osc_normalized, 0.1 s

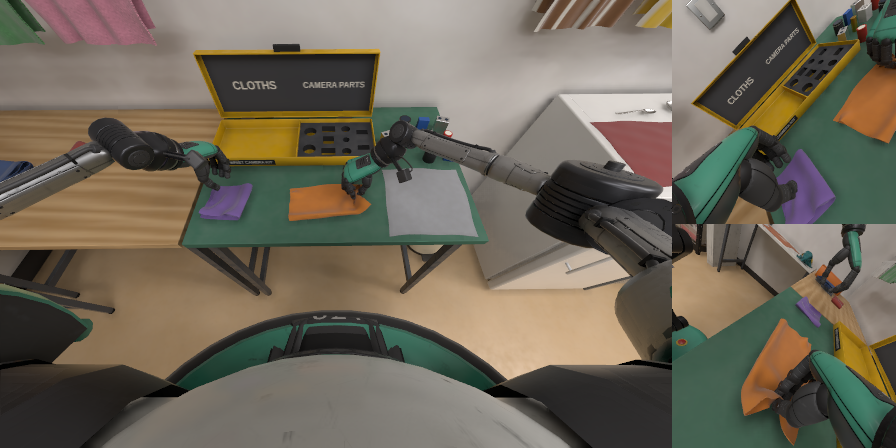R 503 -55 26, -1 2 -100, -7 100 2, 0, tips 15 34 125, 20 48 125, 5 49 126, -12 47 122, -28 49 109. L 469 293 131, 0 1 -100, -97 25 0, 26, tips 15 -27 124, 21 -67 125, 4 -68 125, -13 -68 122, -28 -70 109. Base. Head 0 57. Camera 90 0 567, 50 0 -87, 0 -100 0

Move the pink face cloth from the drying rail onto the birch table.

[-0.004, 0.015, 0.034, -0.007, -0.007, 0.002, 1.00, 0.000, 0.000, 0.000, 0.000, 0.000, 0.000, 0.000, 0.000, 0.000, 0.000, 0.000, 0.000, 0.000, 0.000, 0.000, 0.000, 0.000, 0.000, 0.000, 0.000, 0.000, 0.46, 0.000, 0.000, 0.000, 0.000, 0.000, 0.000, 0.000, 0.000, 0.000, 0.000, 0.000, 0.000, 0.000, 0.000, 0.000, 0.000, 0.000, 0.000, 0.000, 0.000]
